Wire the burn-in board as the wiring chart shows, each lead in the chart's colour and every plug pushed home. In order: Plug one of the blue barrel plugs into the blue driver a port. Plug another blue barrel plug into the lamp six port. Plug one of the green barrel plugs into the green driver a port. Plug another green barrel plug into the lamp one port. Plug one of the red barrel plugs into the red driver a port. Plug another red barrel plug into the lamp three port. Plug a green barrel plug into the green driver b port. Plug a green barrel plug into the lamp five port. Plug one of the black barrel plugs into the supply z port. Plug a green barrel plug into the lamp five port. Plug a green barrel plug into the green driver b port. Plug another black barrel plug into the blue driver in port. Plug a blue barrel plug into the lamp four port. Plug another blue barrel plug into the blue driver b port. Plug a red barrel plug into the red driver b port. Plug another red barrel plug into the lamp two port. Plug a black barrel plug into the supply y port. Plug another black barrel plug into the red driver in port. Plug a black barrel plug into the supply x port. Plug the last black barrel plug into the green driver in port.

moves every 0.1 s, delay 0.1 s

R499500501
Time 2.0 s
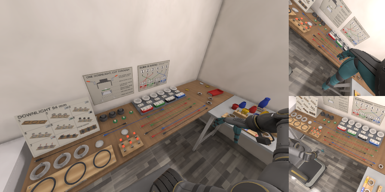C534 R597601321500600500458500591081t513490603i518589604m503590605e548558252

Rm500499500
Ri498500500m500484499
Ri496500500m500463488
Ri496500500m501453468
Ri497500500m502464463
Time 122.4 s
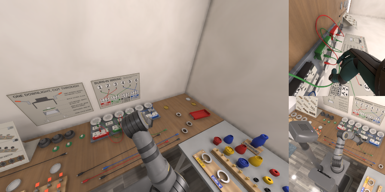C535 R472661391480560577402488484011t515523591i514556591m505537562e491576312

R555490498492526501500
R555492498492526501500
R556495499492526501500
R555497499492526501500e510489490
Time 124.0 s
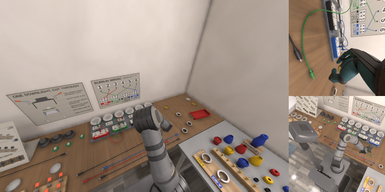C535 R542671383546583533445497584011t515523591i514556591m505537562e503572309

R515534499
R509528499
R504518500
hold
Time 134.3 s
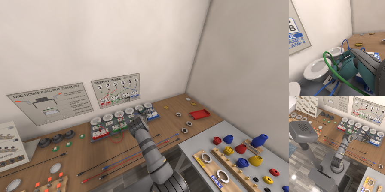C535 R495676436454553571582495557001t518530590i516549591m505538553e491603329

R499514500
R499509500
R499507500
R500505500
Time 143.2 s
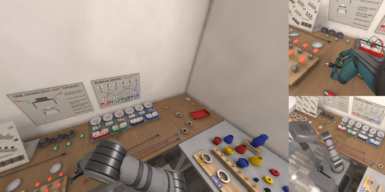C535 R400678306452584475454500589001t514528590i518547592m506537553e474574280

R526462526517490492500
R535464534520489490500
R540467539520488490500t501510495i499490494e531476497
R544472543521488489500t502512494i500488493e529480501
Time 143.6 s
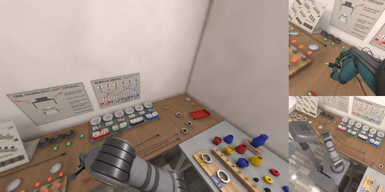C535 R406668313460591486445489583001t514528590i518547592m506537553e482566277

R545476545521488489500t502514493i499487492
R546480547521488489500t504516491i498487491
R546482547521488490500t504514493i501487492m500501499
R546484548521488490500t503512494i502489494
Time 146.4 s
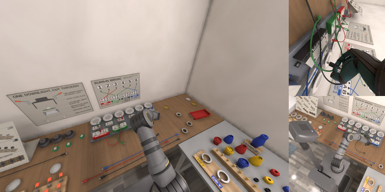C535 R490666411487556582401490491001t514529590i516546592m506538552e498591322

R500509500t502511495i502490494
Rt502509496i502491495
hold
hold
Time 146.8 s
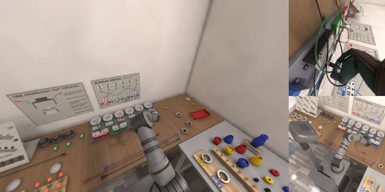C535 R490671411487556582401490492001t514528591i516546592m506538552e498594323

hold
R500504499504500499500
R500507499507500498500
R500509499
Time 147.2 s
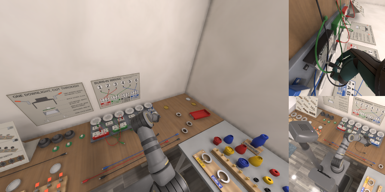C535 R488669415488556582401490492001t514528591i517546592m506538552e496592327

R500509500
R501507500
R501506500501500500500
R501505500
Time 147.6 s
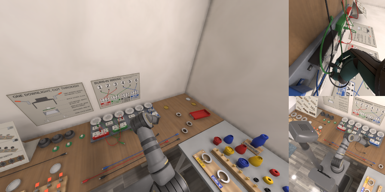C535 R488672415488552585401492492001t514528591i517546592m506538552e495594328

R501505500t501511495i501490494
R501505500t502512494i501488493
Rt503514493i502487492
Rt503516491i502485490
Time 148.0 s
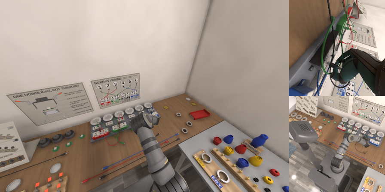C535 R488673415488551585401492491001t513529590i516546592m506538552e495595328

Rt504517491i503484489
Rt504519489i503483487
Ri504483487
hold
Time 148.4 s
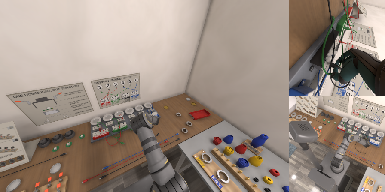C535 R488673415488551585401492491001t512529590i516546592m506538552e495595328

R501500500
R501496500
R501492500
R501489500t504517490i504484489
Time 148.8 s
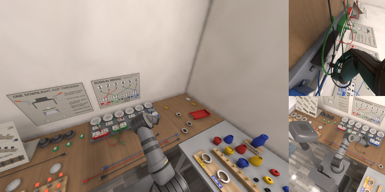C535 R488673415488551585401492491001t513529590i515546592m506538552e496595328

R500491500t503513494i502488493
R500494500t503509496i502491495
hold
hold
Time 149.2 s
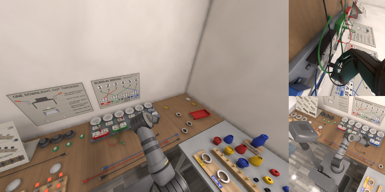C535 R488670415489551585401492492001t513529591i517546592m506538552e495593327

hold
R499501501503501505500
R499503502505501509500
R499505502505502509500
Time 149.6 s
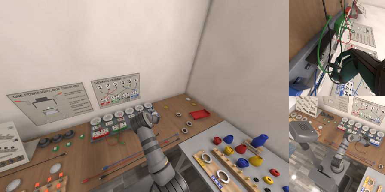C535 R488670415488551585401491492001t514528591i518546592m506538552e496593327

R500505501503501506500
R500506500
R500506500
R501505501
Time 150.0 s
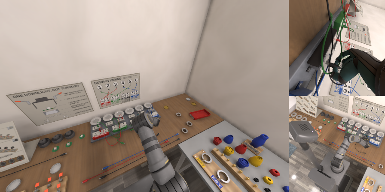C535 R490673412485546588402484492001t514528591i518546592m506538552e499597325

R501504500
R501504500t503512494i500489493
R501503500t503513493i500488492
Rt503515492i501486491
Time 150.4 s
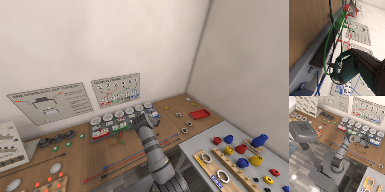C535 R488673416485546588402483492001t513529591i517546592m506538552e497597330

Rt504517491i503485490
Rt505518489i504483488
Rt505519488
Rt505521487i504481486
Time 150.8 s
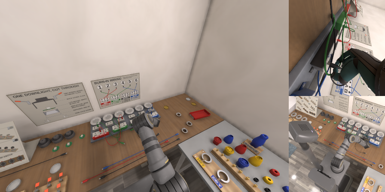C535 R488673416485546588402483492001t512529591i516546592m506538552e497597330

R500502500498500498500t505522486i504480485
R501502500495499496500i505480485
R501503500493499494500
R502503500493499493500
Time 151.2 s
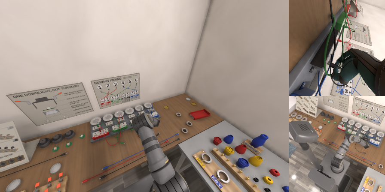C535 R490675412486547587401485492001t512529591i516546592m506538552e499598326

R502504499494499495500
R503506499
R503507500
R503509500499500499500
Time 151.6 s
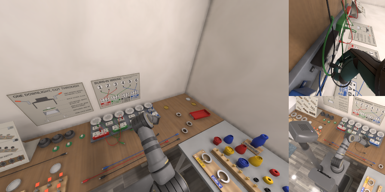C535 R488673416488553584401490492000t512529590i515546592m506538552e497595329

R503510500
R503511500
R503512500
R503512500
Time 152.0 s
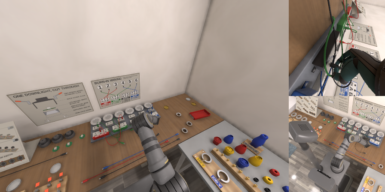C535 R488675416487554584401490492000t511530590i515546592m506538552e497596329

hold
hold
R503507500
R502504500
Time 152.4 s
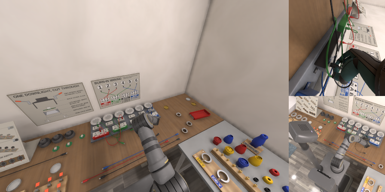C535 R488676416487553584401490492000t511530590i515547592m506538552e497597330

hold
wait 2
R502502500i505479484
R501501500t506515491i504485489m500499502
R501500500t504504497i501498496m500498506
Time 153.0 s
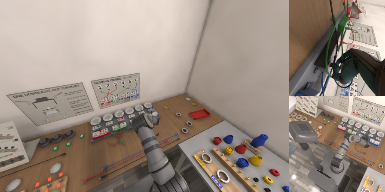C535 R488675416488554583401490492000t511530590i515546592m506538552e497596329

R501499499t503495501i499508499m500497508
R502491493t503493502i499509500m500499507
R504481485500501500500t502492502i499509500m500501505
R509471478498506500500t501496500i500505500e492467480
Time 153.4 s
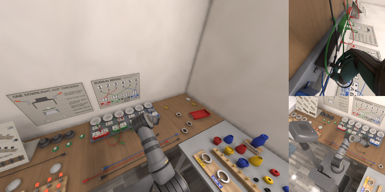C535 R491677411488554583401490492005t514526591i515553591m506535560e499597325

R514467473495513501500t500499499i500501500
R520467471493519502500
R524469469491522503500
R529474469490524503500i500499500
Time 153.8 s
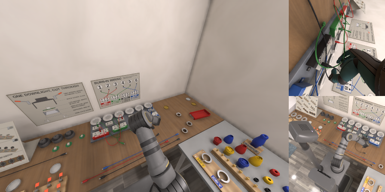C535 R494667404496557582401490502012t515522591i515557591m506537562e497586318

R532478469490525503500
R535484468490525503500i500499500
R537489468490526503500
R538495468490525503500
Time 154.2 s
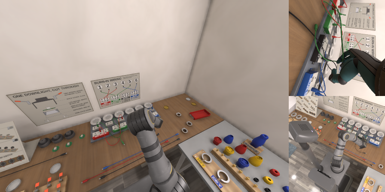C535 R502658398515565574405488530011t515523590i515556592m506537562e496571311

R538501469490525503500i500499500
R537508469490525503500e505487482
R536514470490525503500
R533521472490526502500
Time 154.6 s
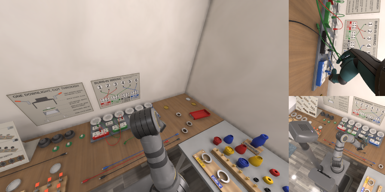C535 R515658387531573561417489555011t515523590i515556592m506537562e500564303

R530527474490526502500
R526534478490526502500
R522539481490525502500
R516541486492521502500i499500500
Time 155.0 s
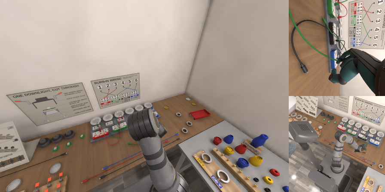C535 R525666378543580542436494576011t515523590i515555592m506537562e497565303

R511540490493516502500
R507535494496510501500
R504528496m499499500
R501518498
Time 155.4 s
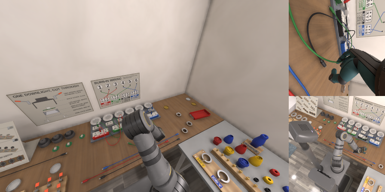C535 R529678374548583527452500588011t515523590i514556592m506537562e492572309

hold
hold
hold
hold
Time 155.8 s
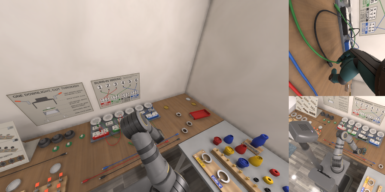C535 R529683373549583526454500589011t515523590i514555592m505536563e489576312

hold
hold
hold
Rm501500500
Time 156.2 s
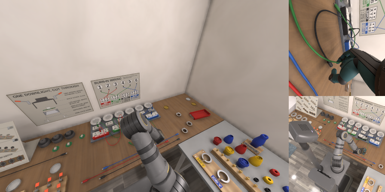C535 R529683373549583526453500589011t515523590i514555592m505536563e489576312

R502495500
R504487500i500500499
R508479499
R514477498m500501499
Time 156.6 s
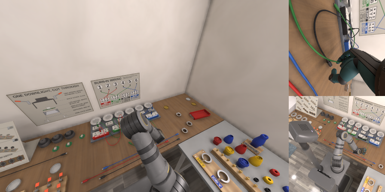C535 R530682373549583526454500589011t515523590i514556592m506536563e490575311

R518479497i500500501
R520486497i500500501
R516491497
Rm499500501
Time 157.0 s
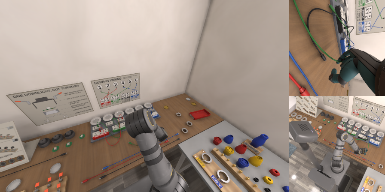C535 R534675372549583526453500588011t515523590i514556592m506537562e496569308

hold
Rm500499501
Ri500500499
hold
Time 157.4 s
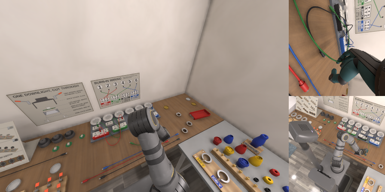C535 R537674372549583526453500588011t515523590i514556592m505537563e497568308

hold
hold
hold
Ri500500501m500500499
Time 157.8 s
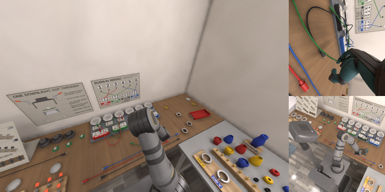C535 R537674372549583526453500589011t515523590i515556591m505536563e497568308

hold
hold
hold
hold
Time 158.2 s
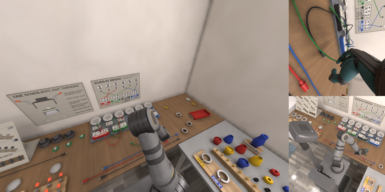C535 R537674372549583526453500589011t515523590i514556592m505536562e497568308

R500504501t499497500i499503499
R500509502t499491500i499510499
R500512503t498488501i498517499
R500513503t499485507i498524506m500500501
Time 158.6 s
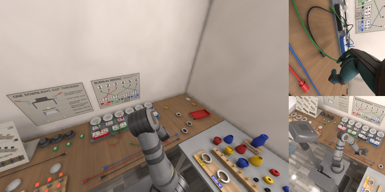C535 R537675372549583526453500588016t514520591i514559591m505536562e497569309

R499513503t499488507i499516507
R499512503i500506506
R499509502t500495503i501497503
hold
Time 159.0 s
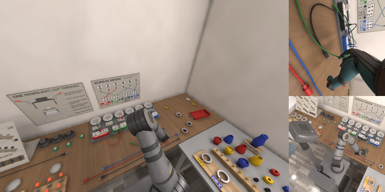C535 R536679373549583526453500589042t513504597i512581598m505536563e495573312

Rt500499501i500497501
hold
Ri500499500
hold
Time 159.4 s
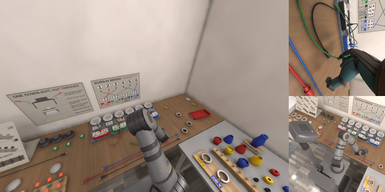C535 R536680373549583526454500589042t513502599i513577600m505536563e495574313

hold
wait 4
R499502502t500496504i500505505
R498505504t501490505i500511505
R497506506t501489504i500510503
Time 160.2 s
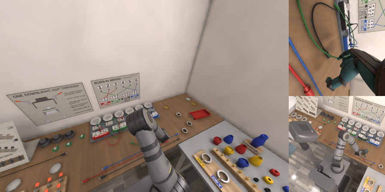C535 R536680373549583526453500589044t513501600i513579601m505536563e495574313

R495507507t500492501e493509504
R494505508i500501500e492508503
R491504509
R491502509
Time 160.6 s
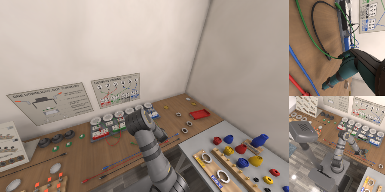C535 R537684372549583526453500588059t513490604i513588604m505536563e495578311

R489500509i500501500
R489496509
R488492508
R488486506
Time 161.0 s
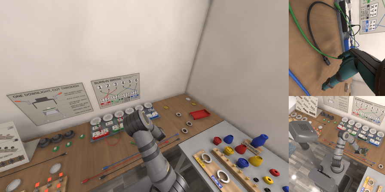C535 R532683378549583526453500589060t513490603i513588604m505536563e491577314

R487481504
R486475501
R485473499
R489479499
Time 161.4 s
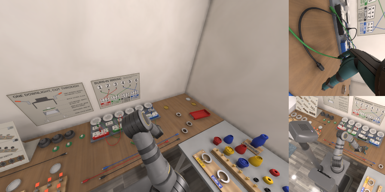C535 R528678379549583526453500589060t513490603i513588604m505536563e491573310

R494488499
hold
hold
hold
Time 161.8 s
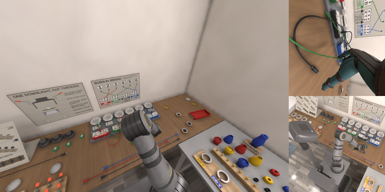C535 R525673379549583526453500589060t513490603i513588604m505536563e492569305

hold
hold
hold
hold
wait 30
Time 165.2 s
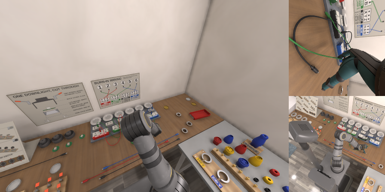C535 R525673379549583526453500589060t513490603i513588604m505536563e492569305

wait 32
R499500500500501501500t500502501i500499501
R492499496499504507500t500509500i500494501
R484499493499508513500t500513496i500489495
R479499489498511518500t500512494i500487490
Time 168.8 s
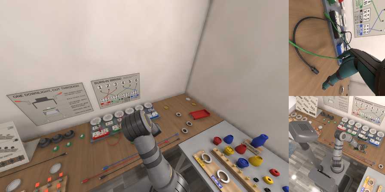C535 R524673378547585524455499589054t513493604i513584605m505536563e492569305

R476499487498512521500i500488487
R475499486498513522500t501501493i501490491
R474498486498513522500i501490496
R474498486498513522500i501490499
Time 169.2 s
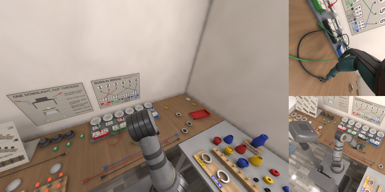C535 R516673374530594518468492594029t514510607i513567592m505536563e497565302

R474499487498513522500t498498488i500495499
R474499488498513522500t500507492i501495500
R474500489498513522500t501511495i501496500
R473500491498513522500t501511497
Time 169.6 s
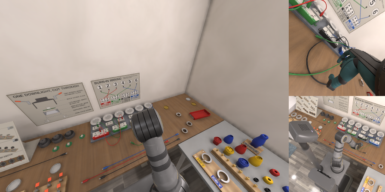C535 R507673370509599513485488598024t513511592i514559592m505536563e501562300

R473501492498513522500t501510499i500498500
R472502492498513522500t500501500i500498499m500500499
R472504491498513522500t500505498i501491496m500500498
R472505490498513522500t500499500i500499500m500500499
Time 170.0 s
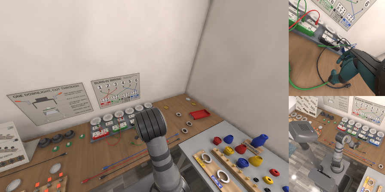C535 R498673367488599512501488599014t514520591i515555591m505536562e503561300

R473506490498513522500t500503500
R473507489498513522500t500504499i500499500
R474509488498513522500t500502500i499502501m500500501
R474512487498513522500
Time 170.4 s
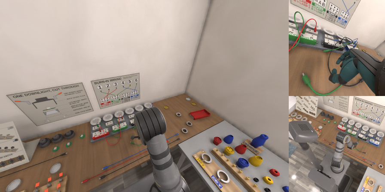C535 R488675364467593513518493598008t514524590i515553591m505536562e503562301

R475514487498512521500
R476517485499509515500i500501500
R478518482e479515508
R483518482e478514504
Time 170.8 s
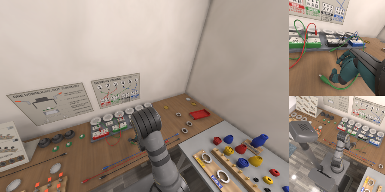C535 R480679360450585517530499595010t514523590i514555592m505536562e500565305

R489515483
R495510489
R498505494
hold
